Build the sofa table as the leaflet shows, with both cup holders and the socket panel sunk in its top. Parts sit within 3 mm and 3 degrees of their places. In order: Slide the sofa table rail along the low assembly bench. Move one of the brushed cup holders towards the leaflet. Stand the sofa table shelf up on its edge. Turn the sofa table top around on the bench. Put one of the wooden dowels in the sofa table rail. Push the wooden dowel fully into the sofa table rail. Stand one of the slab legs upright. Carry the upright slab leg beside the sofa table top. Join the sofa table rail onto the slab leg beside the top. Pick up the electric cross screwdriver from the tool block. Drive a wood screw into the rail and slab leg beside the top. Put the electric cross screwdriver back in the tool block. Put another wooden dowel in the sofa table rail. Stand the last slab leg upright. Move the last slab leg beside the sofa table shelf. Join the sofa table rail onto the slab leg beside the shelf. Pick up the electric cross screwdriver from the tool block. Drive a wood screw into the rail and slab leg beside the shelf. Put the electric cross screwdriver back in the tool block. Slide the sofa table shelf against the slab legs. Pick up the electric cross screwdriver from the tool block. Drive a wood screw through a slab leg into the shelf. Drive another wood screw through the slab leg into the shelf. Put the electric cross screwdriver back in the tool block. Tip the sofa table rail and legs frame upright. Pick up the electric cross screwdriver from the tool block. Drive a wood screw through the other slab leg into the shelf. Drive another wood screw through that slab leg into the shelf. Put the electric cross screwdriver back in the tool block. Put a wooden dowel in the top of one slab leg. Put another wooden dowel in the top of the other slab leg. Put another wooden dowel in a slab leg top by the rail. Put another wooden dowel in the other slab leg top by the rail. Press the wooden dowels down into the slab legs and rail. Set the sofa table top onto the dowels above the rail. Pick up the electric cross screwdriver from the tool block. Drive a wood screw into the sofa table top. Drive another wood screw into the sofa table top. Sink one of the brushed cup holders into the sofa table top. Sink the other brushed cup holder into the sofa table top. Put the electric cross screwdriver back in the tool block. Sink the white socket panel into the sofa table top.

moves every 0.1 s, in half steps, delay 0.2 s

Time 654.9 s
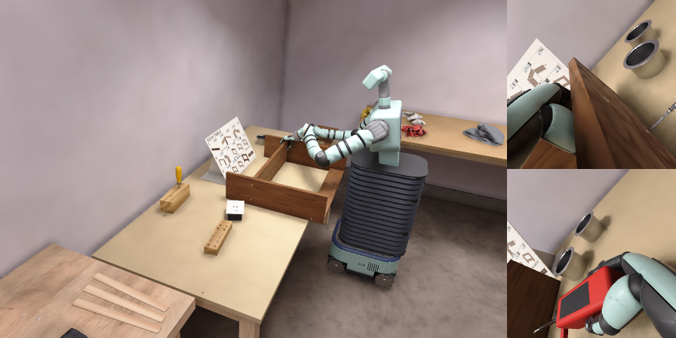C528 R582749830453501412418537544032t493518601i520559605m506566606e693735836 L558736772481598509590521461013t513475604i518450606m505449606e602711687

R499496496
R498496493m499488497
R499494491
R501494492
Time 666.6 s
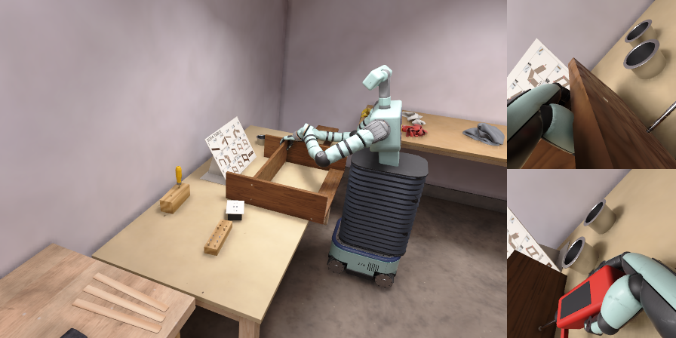C528 R577749820453502412418536545033t494517601i519559604m505566606e690736832 L558736773480598509590521462012t513475604i518450606m504450606e602711687

hold
hold
R493496477
hold
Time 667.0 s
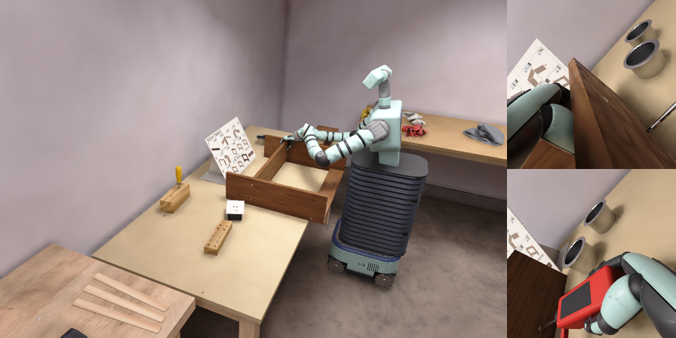C528 R577749820453502412418536545033t494517601i519559604m505566606e690736832 L558736773480598509590521462012t513475604i518450606m504450606e602711687

R493494477
hold
hold
hold
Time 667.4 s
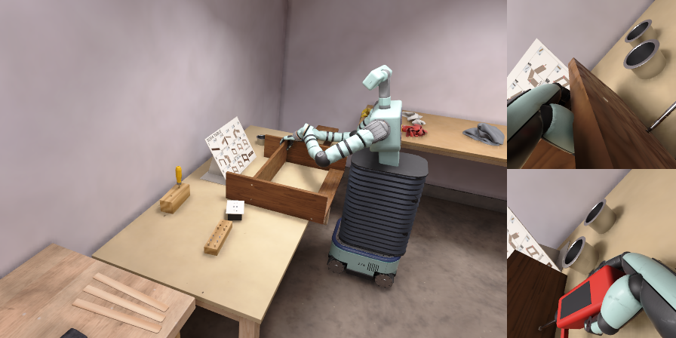C528 R577749819453502412418536545033t494517601i519559604m505566606e690736832 L558736773480598509590521462012t513475604i518450606m504450606e602711687

R493496477
hold
R493494477
hold
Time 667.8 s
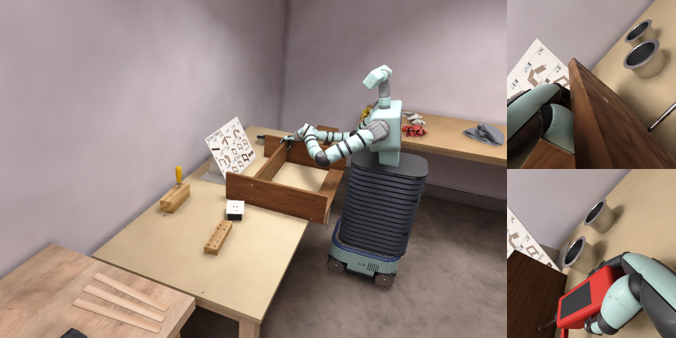C528 R577749819453502412418536545033t494517601i519559604m505566606e690736832 L558736773480598509590521462012t513475604i518450606m504450606e602711687

hold
hold
R491494476
hold
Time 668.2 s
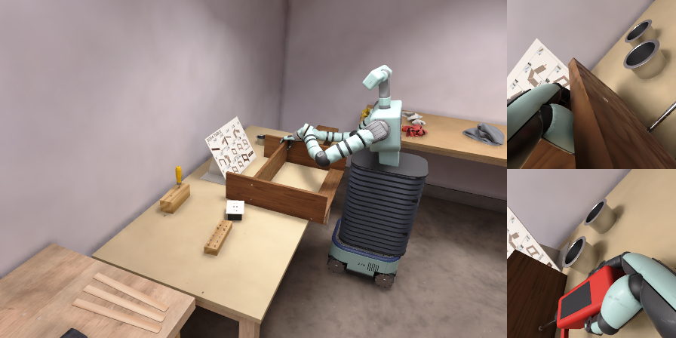C528 R577749819453502412418536545033t494517601i519559604m505566606e690736832 L558736773480598509590521462012t513475604i518450606m504450606e602711687

hold
R493496475
hold
hold
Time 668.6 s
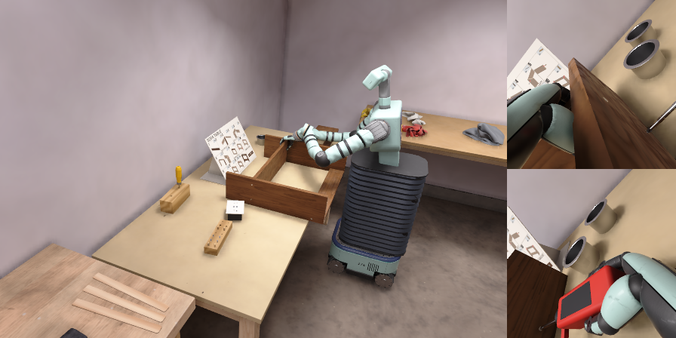C528 R577749819453502412418536545033t494517601i519559604m505566606e689736832 L558736773480598509590521462012t513475604i518450606m504450606e602711687

hold
hold
hold
hold
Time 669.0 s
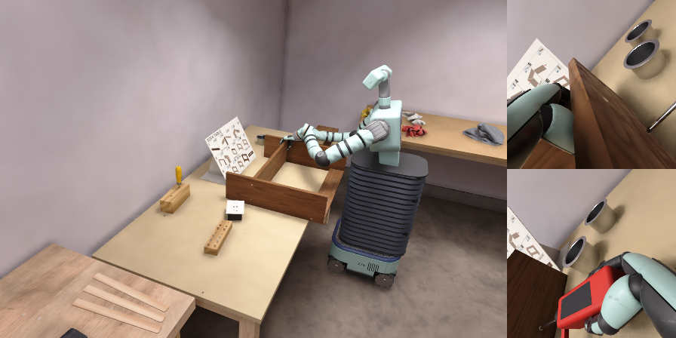C528 R577749819453502412418536545033t493517601i519559604m505566606e690736832 L558736773480598509590521462012t513475604i518450606m504450606e602711687

hold
R492494474
hold
hold
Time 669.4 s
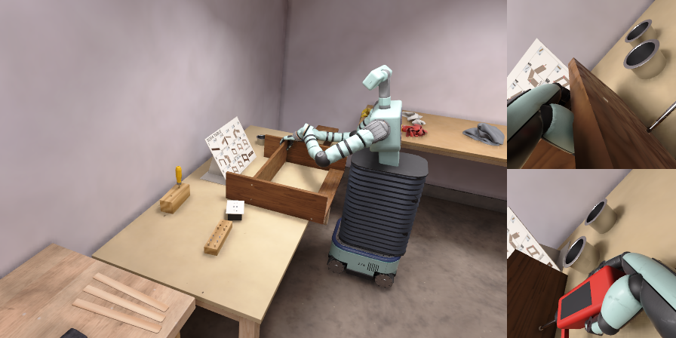C528 R577749819453502412418536545033t493517601i519559604m505566606e690736832 L558736772480598509590521462012t513475604i518450606m504450606e602711687

hold
hold
hold
R492496474
hold
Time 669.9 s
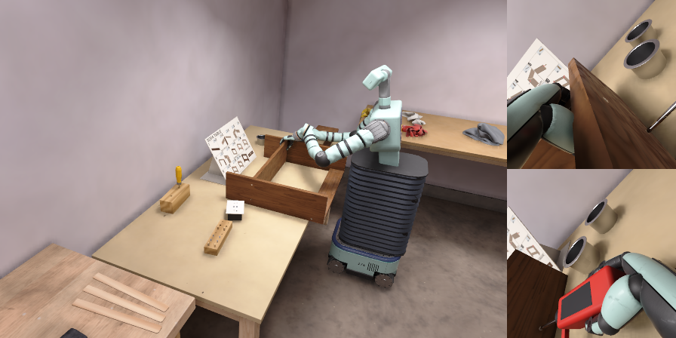C528 R577749819453502412418536545033t493517601i519559604m506566606e690736832 L558736772480598509590521462012t513475604i518450606m504450606e602711687

hold
hold
hold
hold
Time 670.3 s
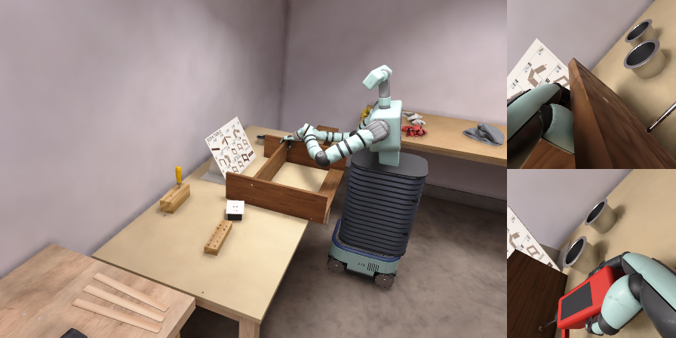C528 R577749819453502412418536545033t493517601i519559604m506566606e689736832 L558736772480598509590521462012t513475604i518450606m504450606e602711687

hold
hold
hold
hold
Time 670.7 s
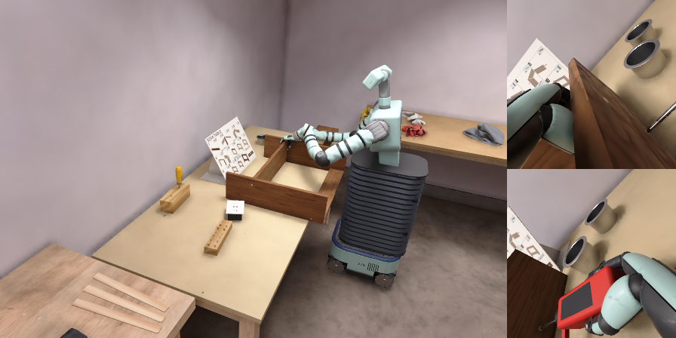C528 R577749819453502412418535545032t493517601i519559604m506566606e689736832 L558736772480598509590521462012t513475604i518450606m504450606e602711687

hold
R492494474
hold
Lt507456471
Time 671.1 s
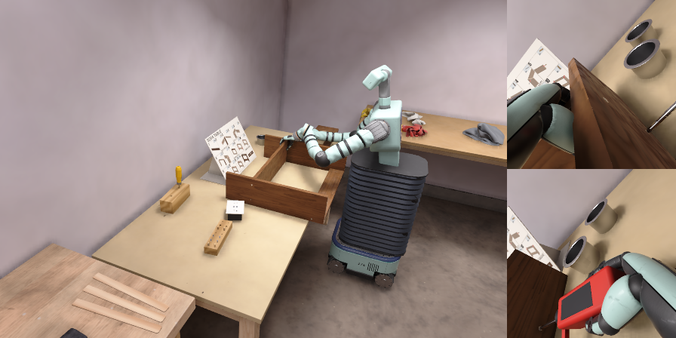C528 R577749819453502412418536545032t492517601i518559604m506566606e689736832 L558736772480598509590521462012t513475604i518450606m504450606e602711687

hold
hold
hold
hold
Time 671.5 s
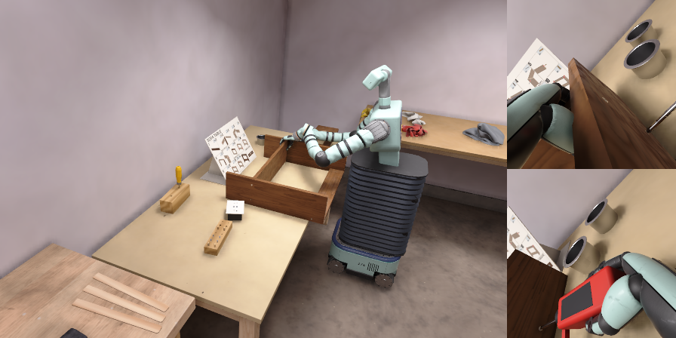C528 R577749819453502412418536545032t492517601i518559604m506566606e689736832 L558736772481598509590521462012t511475604i518450606m504450606e602711687

R493496477 Lt508457474i498529483m500516491
R494496479 L505496504t503479492i499514494m500508496
R496494486 L505496504499500502500t500501500i500499500m499500500
R500494494 L504496501t500501500m498499500
